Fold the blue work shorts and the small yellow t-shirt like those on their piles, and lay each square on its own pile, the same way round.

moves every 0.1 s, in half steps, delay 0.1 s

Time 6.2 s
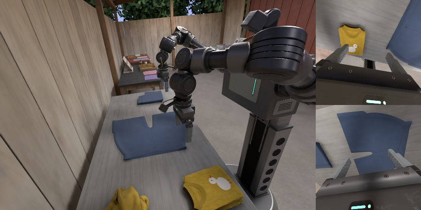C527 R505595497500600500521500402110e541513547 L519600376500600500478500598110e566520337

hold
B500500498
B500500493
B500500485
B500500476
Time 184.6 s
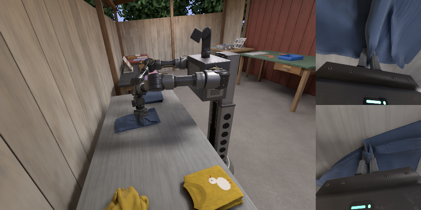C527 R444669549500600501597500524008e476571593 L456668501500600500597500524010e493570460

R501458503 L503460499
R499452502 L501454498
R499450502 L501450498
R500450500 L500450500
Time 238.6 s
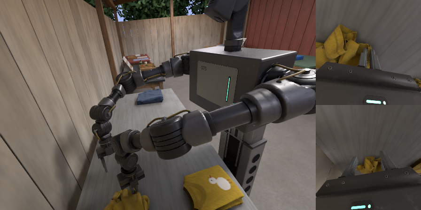C527 R431655382518591463590500544065e450565456 L459669360500600500586500550004e504569332

hold
hold
hold
hold
L501504498
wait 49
L502498501
L504494501
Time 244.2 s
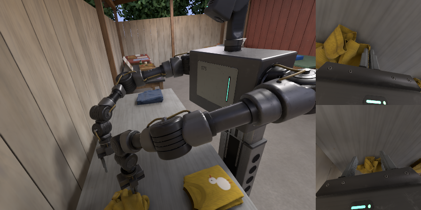C527 R431655382518591463590500544065e450565456 L459669360500600501586500550004e504569332

L504488501
L504484501
R500498500 L504480501
L506482502
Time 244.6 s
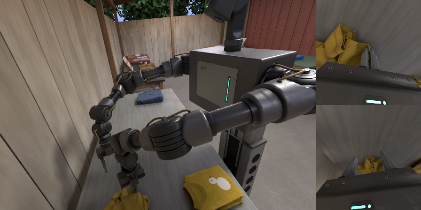C527 R431655382518591463590500544065e450565456 L459667360500600500586500550004e504567331

L512484502
L518486502
L525488501
L533490502
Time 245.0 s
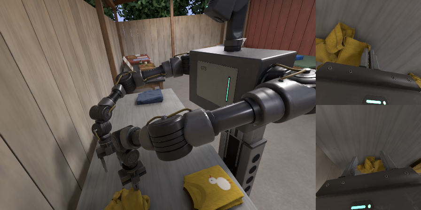C527 R431655382518591463590500544065e450565456 L462663360500600500586500550004e504564327

L539490502
L541488502
L543488503
L542490505
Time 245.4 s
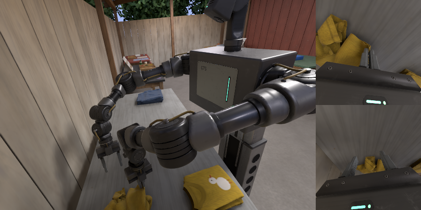C527 R431655382518591463590500544065e450565456 L469661361500600501586500550004e505563320

L539492504
L535494503
L525496500
L516498501
